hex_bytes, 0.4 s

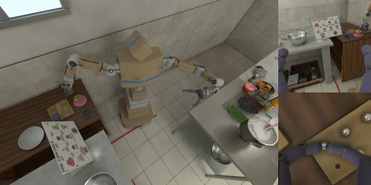R -688 1220 702, -43 90 0, 0 0 100, 8, tips 0 -14 130, 0 11 131. L 474 867 497, -94 7 -34, -34 5 94, 126, tips 0 75 146, 0 -74 147. Base. Camera 1235, 6 85 52, 100 -7 0

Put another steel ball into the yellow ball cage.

8597A85857857D18FAFFF80081F7F28007D97F1802800807800800800000800800800800800800800800800
